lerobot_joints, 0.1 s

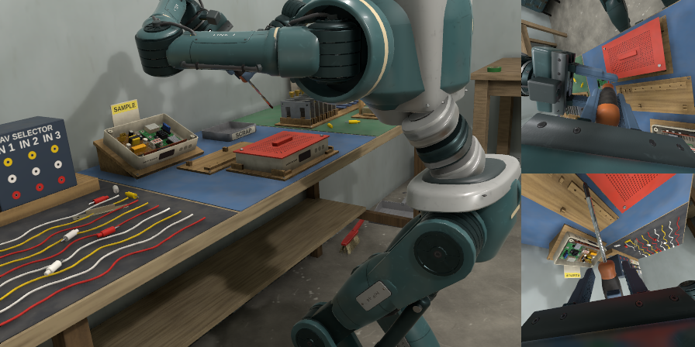R joints 116 42 -109 121 -93 33 27, 448 -2 219, 38 66 -65, -87 50 1, 50. L joints 93 25 -73 79 -57 91 -150, 457 18 246, -31 -52 -79, 39 69 -61, 29. Torso joints 290. Base. Camera -394 969 376, 61 -73 -31, -78 -62 -8
{"right_j1.pos": 116.4, "right_j2.pos": 41.5, "right_j3.pos": -108.5, "right_j4.pos": 120.6, "right_j5.pos": -93.2, "right_j6.pos": 32.9, "right_j7.pos": 26.6, "right_grip.pos": 45, "left_j1.pos": 93.1, "left_j2.pos": 25.4, "left_j3.pos": -73.4, "left_j4.pos": 79.0, "left_j5.pos": -56.7, "left_j6.pos": 91.3, "left_j7.pos": -149.8, "left_grip.pos": 26, "t1.pos": 290.1, "forward.pos": 0.0, "left.pos": 0.0, "turn_left.pos": 0.0}

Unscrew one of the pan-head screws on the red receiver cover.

{"right_j1.pos": 117.0, "right_j2.pos": 42.6, "right_j3.pos": -108.2, "right_j4.pos": 121.3, "right_j5.pos": -92.1, "right_j6.pos": 33.4, "right_j7.pos": 25.8, "right_grip.pos": 45, "left_j1.pos": 93.1, "left_j2.pos": 25.4, "left_j3.pos": -73.3, "left_j4.pos": 79.0, "left_j5.pos": -56.7, "left_j6.pos": 91.3, "left_j7.pos": -149.7, "left_grip.pos": 0, "t1.pos": 290.2, "forward.pos": 0.0, "left.pos": 0.0, "turn_left.pos": 0.0}
